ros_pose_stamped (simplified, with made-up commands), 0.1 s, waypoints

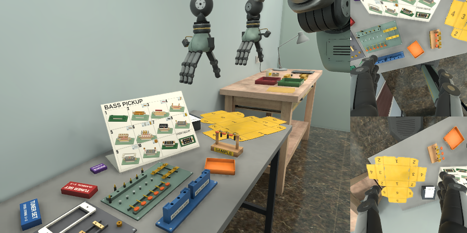R 486 17 400, 0 -1 -100, 0 100 -1, 126, tips 0 -75 145, 23 74 147, 0 74 147, -23 74 147. L 384 415 380, 0 -1 -100, 0 -100 1, 126, tips 0 76 145, 23 -74 147, 0 -74 147, -23 -74 147. Base. Camera -279 997 516, 78 -54 -31, -58 -82 -4
right_pose: {position: {x: 0.4865, y: 0.0167, z: 0.3997}, orientation: {x: 0.000, y: -1.000, z: 0.004, w: 0.002}}
right_gripper: {position: 0.1261}
right_thumb: {thumb_x: 0.0000, thumb_y: -0.0753, thumb_z: 0.1451}
right_index: {index_x: 0.0230, index_y: 0.0736, index_z: 0.1467}
right_middle: {middle_x: 0.0000, middle_y: 0.0736, middle_z: 0.1467}
right_ring: {ring_x: -0.0230, ring_y: 0.0736, ring_z: 0.1467}
left_pose: {position: {x: 0.3839, y: 0.4151, z: 0.3804}, orientation: {x: 1.000, y: 0.000, z: -0.002, w: 0.004}}
left_gripper: {position: 0.1261}
left_thumb: {thumb_x: 0.0000, thumb_y: 0.0757, thumb_z: 0.1449}
left_index: {index_x: 0.0230, index_y: -0.0741, index_z: 0.1465}
left_middle: {middle_x: 0.0000, middle_y: -0.0741, middle_z: 0.1465}
left_ring: {ring_x: -0.0230, ring_y: -0.0741, ring_z: 0.1465}
base: {forward: 0.0000, left: 0.0000, turn_left: 0.000}

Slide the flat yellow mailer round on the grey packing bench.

right_pose: {position: {x: 0.4834, y: 0.0109, z: 0.4003}, orientation: {x: 0.000, y: -1.000, z: 0.001, w: 0.001}}
left_pose: {position: {x: 0.3807, y: 0.4095, z: 0.3839}, orientation: {x: 1.000, y: 0.000, z: 0.000, w: 0.000}}
base: {forward: -0.0123, left: -0.0912, turn_left: 0.089}
